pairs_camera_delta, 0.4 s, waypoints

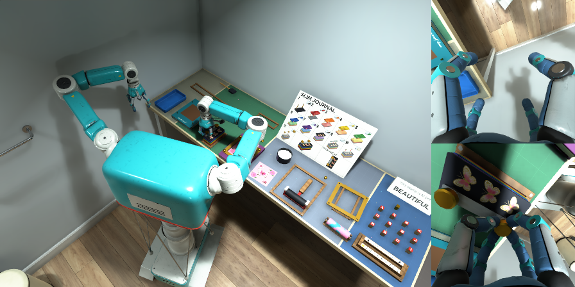R -49 -62 1506, 1 63 78, -84 43 -34, 17, tips 0 -15 121, 15 0 121, 0 15 121, -15 0 121. L -416 -219 1455, 0 64 77, -33 73 -60, 93, tips 0 53 123, 53 0 124, 0 -53 123, -54 0 123. Base. Camera 1194, -1 -63 -77

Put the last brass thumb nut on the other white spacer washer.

R: position x=+0 y=+0 z=+1 rotation rx=+0.5 ry=+35.2 rz=+43.2 grip=-15 thumb thumb_x=+0 thumb_y=+20 thumb_z=-13 index index_x=-30 index_y=+0 index_z=-21 middle middle_x=+0 middle_y=-29 middle_z=-20 ring ring_x=+29 ring_y=+0 ring_z=-20 | L: position x=+0 y=+0 z=+0 grip=-1 thumb thumb_x=+0 thumb_y=+0 thumb_z=+0 index index_x=+0 index_y=+0 index_z=+0 middle middle_x=+0 middle_y=+0 middle_z=+0
